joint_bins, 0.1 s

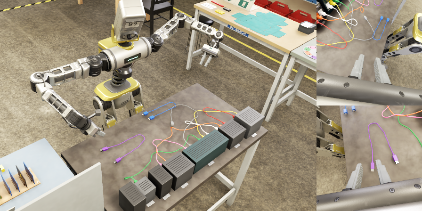R joints 73 97 -80 105 128 -78 -87, 323 -372 156, 2 61 -79, 100 -3 0, 33. L joints 61 110 -67 93 144 -90 -98, 277 458 228, 13 -69 -71, -98 -17 -1, 26. Torso joints 447. Base. Camera 1276 -943 1289, -53 54 -65, 67 74 8

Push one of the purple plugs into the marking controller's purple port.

126 117 128 119 122 128 126 76 128 128 128 128 128 128 128 60 128 128 128 128
